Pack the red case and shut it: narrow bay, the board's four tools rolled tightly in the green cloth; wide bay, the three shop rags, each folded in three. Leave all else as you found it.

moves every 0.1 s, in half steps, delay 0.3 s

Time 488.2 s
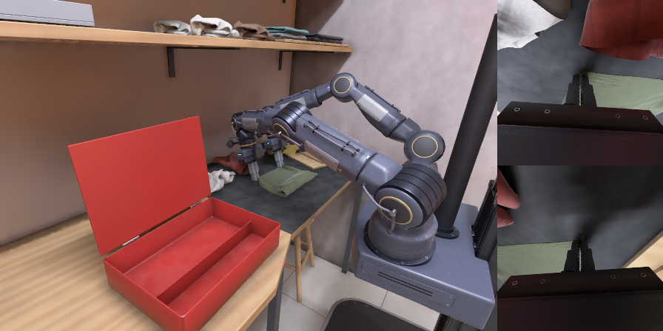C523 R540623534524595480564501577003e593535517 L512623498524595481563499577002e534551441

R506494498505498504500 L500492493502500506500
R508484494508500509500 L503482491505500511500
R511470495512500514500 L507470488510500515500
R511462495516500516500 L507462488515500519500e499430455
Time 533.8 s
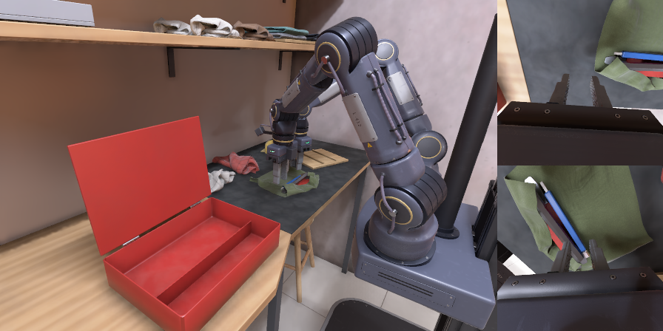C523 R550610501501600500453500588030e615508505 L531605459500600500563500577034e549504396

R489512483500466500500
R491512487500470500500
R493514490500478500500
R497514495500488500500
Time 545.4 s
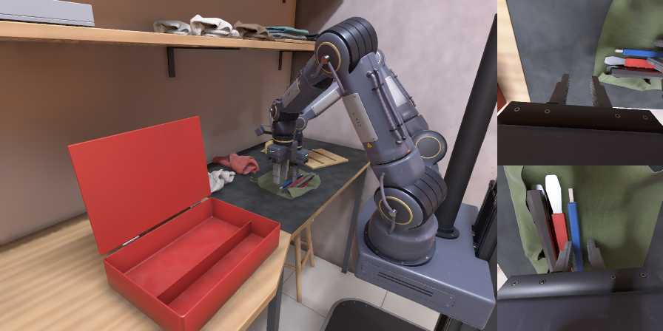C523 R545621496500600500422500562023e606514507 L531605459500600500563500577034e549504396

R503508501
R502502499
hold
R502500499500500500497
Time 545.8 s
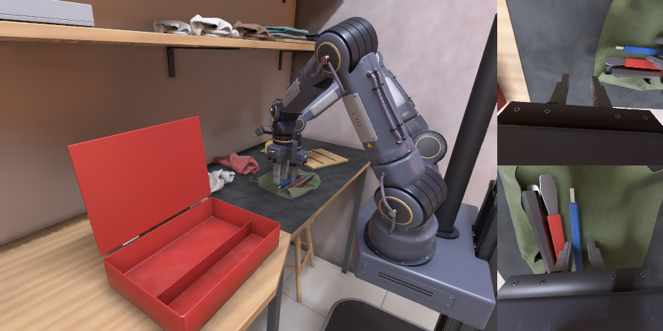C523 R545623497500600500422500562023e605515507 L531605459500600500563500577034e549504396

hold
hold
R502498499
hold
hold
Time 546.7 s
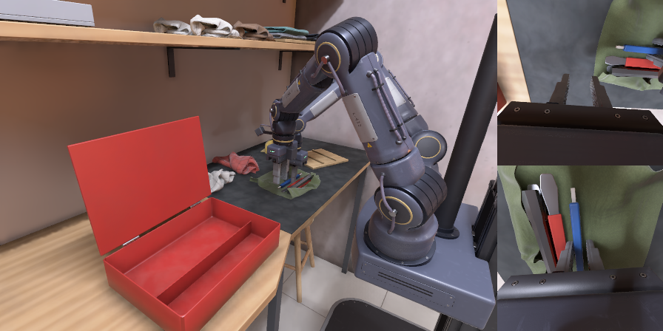C523 R545623497500600500422500563017e605515507 L531605459500600500563500577034e549504396

R502500499500500500497
hold
R502498499500500500497
hold
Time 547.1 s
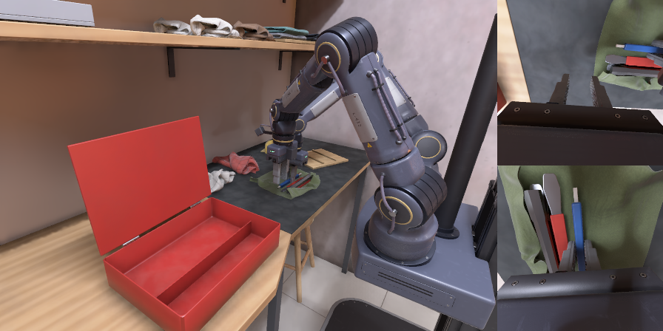C523 R545623497500600500422500563013e605515507 L531605459500600500563500577034e549504396

hold
hold
hold
hold
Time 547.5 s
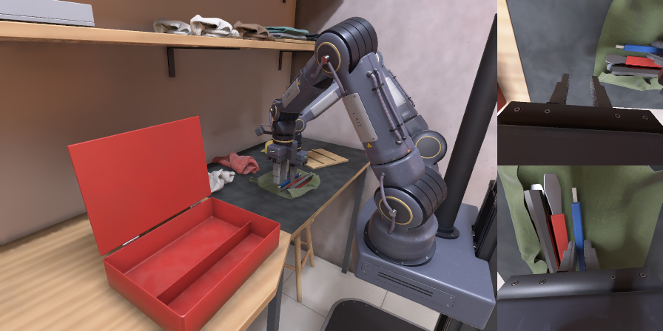C523 R545623497500600500422500563012e605515507 L531605459500600500563500577034e549504396

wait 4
R500492500
R502486499
R505484497
R509488492
R514492488
R517496486
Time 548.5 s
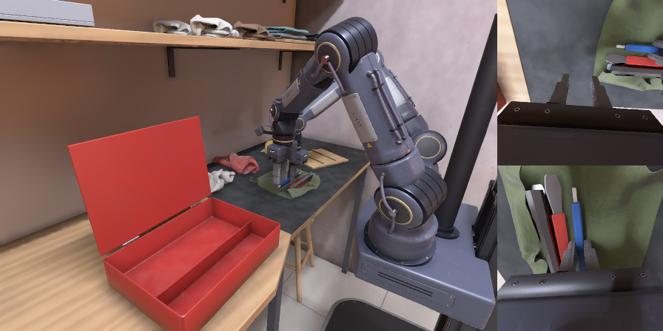C523 R545622497500600500422500563012e606514507 L531605459500600500563500577034e549504396

R519498485
R519498485
R515500487
R513502491
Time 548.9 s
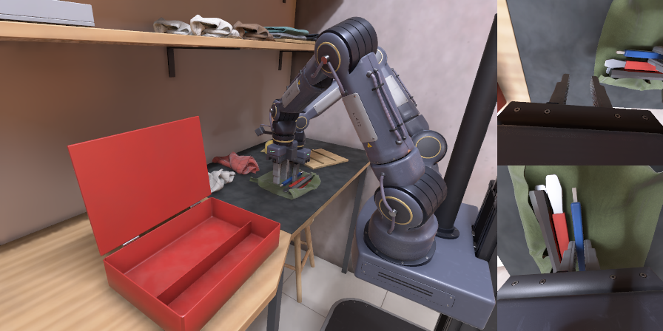C523 R547620495500600500422500562012e608513506 L531605459500600500563500577034e549504396

R508504494
R503504498
hold
hold
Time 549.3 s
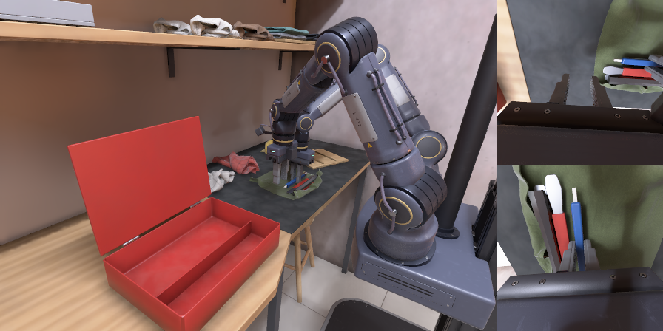C523 R550620492500600500422500562012e609511506 L531605459500600500563500577034e549504396

hold
hold
R500494500
R500490500
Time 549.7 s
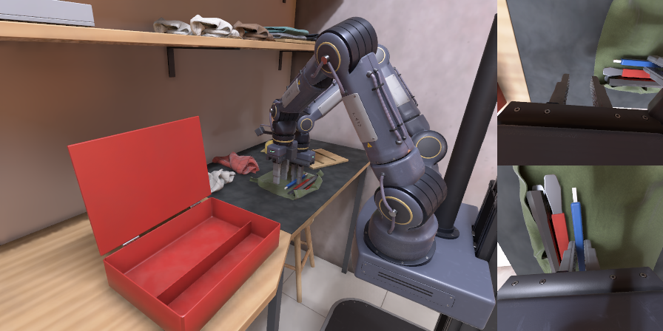C523 R550621492500600500422500563012e609511506 L531605459500600500563500577034e549504396

R500488500
R500488500
R500492500
R502496499
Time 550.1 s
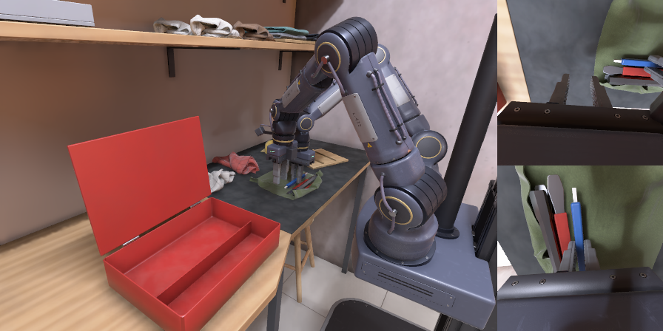C523 R550620492500600500422500562012e609511506 L531605459500600500563500577034e549504396

R507498496
R513500491500498500500e506500506
R515500490
R515500490
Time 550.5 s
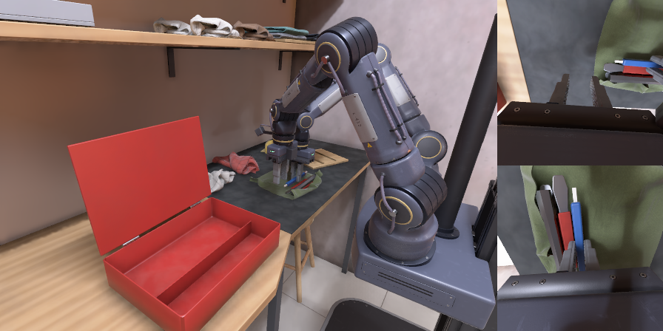C523 R550619492500600500422500563012e610511505 L531605459500600500563500577034e549504396

R517500489500498500500
R515502490
R510504493
R507506496
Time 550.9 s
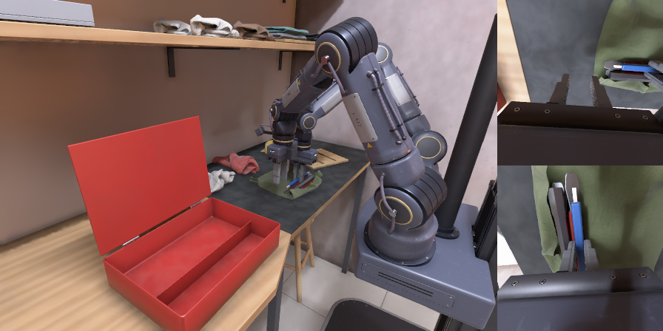C523 R552619491500600500421500562012e611510506 L531605459500600500563500577034e549504396

R505504497
R505502497
R503500498
hold
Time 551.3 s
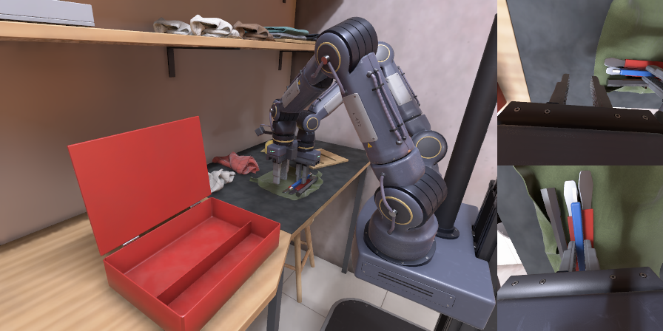C523 R555620489500600500421500561012e612510505 L531605459500600500563500577034e549504396

R502500499
hold
hold
hold
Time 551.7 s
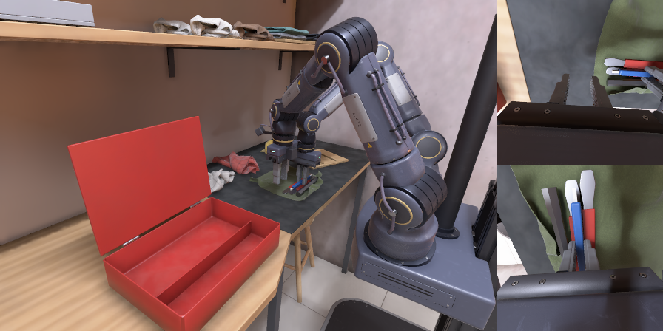C523 R555620489500600500421500561012e611510505 L531605459500600500563500577034e549504396

R502502499
hold
R502502499
hold
R499500503
R498500504
R497500502
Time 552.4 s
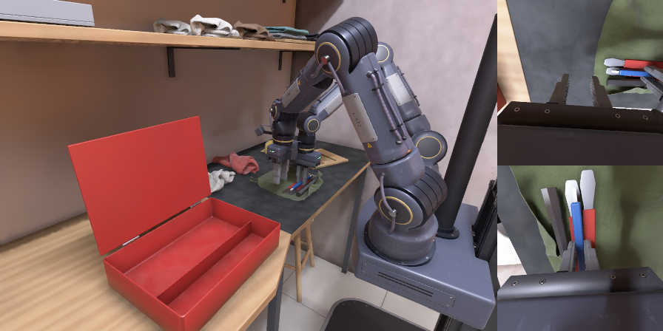C523 R555621489500600500421500561012e611510505 L531605459500600500563500577034e549504396

R497500502
R495500503
R496500505
hold
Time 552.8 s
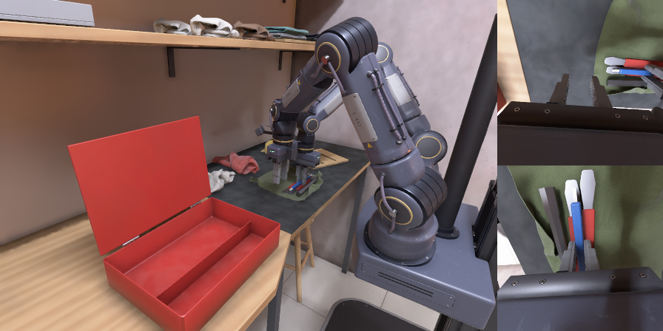C523 R554621489500600499421500561012e611510506 L531605459500600500563500577034e549504396

R500500500
hold
hold
R502496499
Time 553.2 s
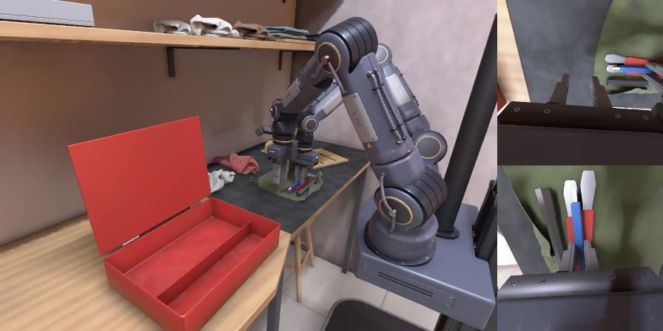C523 R553621490500600499421500561012e610511506 L531605459500600500563500577034e549504396

R502492499
hold
R500496500
R497498502500502500500
R494498506500506500500
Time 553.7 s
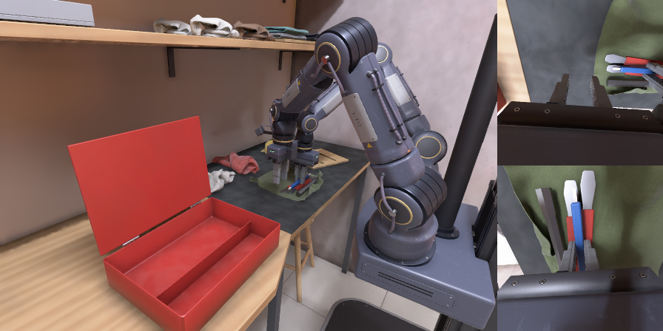C523 R553620490500600500421500561012e611510506 L531605459500600500563500577034e549504396

R493500507500506500500
R493500507500506500500
R492498506500506500500
R493498504501506502500
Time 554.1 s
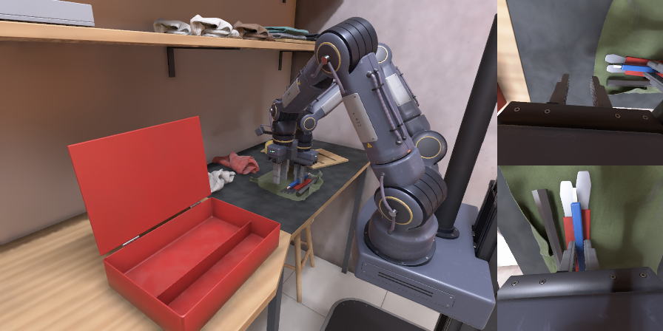C523 R552620491500600500423500563012e610511506 L531605459500600500563500577034e549504396

R497500502
R500502500500502500500
R502502499
R502502499500500500496
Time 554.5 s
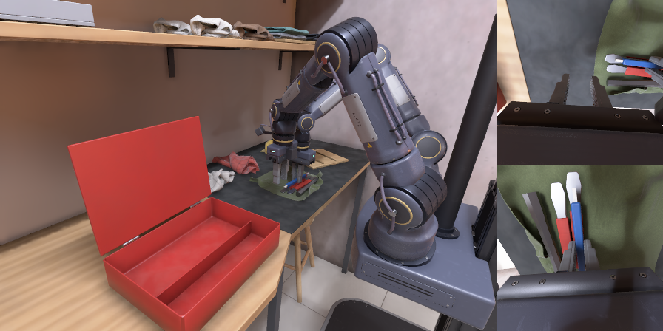C523 R551620492500600500425500566012e610511506 L531605459500600500563500577034e549504396

R502500499500500500509
R502500499500500500510
R500500500500500500507
hold
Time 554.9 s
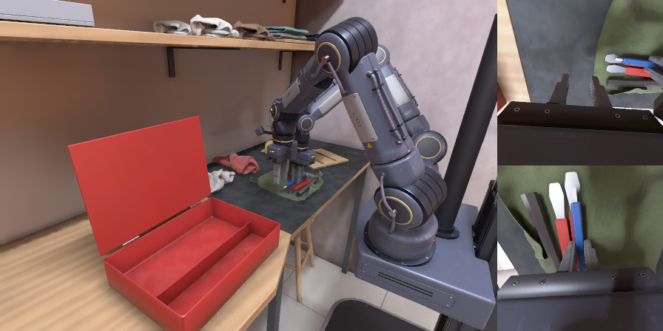C523 R551621492500600500425500567012e609511506 L531605459500600500563500577034e549504396

hold
R502498499
hold
hold
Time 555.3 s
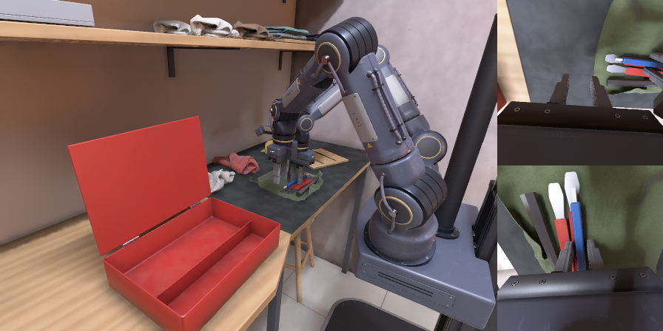C523 R551621492500600499425500567022e609512506 L531605459500600500563500577034e549504396

hold
R502492499
R502484499
R502480499
R502480499
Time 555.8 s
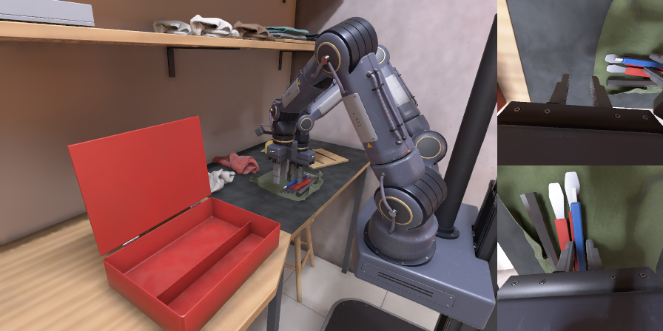C523 R551621492500600500425500567019e609512506 L531605459500600500563500577034e549504396

R502480496
R504484492500498500500
R514490481500496500500
R519496471500494500500
